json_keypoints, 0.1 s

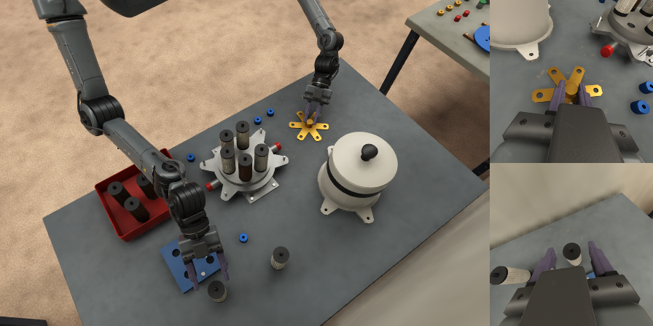R 760 -351 173, 74 -29 -61, -36 -93 0, 64. L 516 266 30, 44 -69 -57, -84 -54 0, 25. Base. Camera 913 -360 994, -38 30 -88, 63 78 -1
{"right": {"points": [671.2, -316.3, 246.5, 775.0, -311.6, 173.1, 744.4, -390.1, 173.1]}, "left": {"points": [462.6, 348.9, 99.2, 496.7, 254.1, 30.3, 534.5, 278.2, 30.4]}, "base": [0.0, 0.0, 0.000]}

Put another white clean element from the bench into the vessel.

{"right": {"points": [670.9, -316.4, 243.7, 774.8, -311.0, 170.6, 744.5, -389.6, 170.3]}, "left": {"points": [462.4, 348.6, 98.4, 507.0, 260.6, 29.4, 523.8, 271.4, 29.4]}, "base": [0.1, 0.0, 0.000]}
